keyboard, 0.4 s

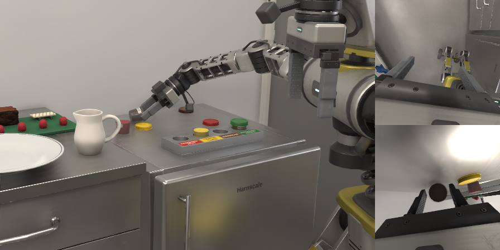R -130 493 1854, -74 61 -27, 34 0 -94, 56. L 192 207 892, 0 100 0, -19 0 98, 110. Base. Camera 516, 1 27 96, 100 -3 0

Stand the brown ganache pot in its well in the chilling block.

R> x6
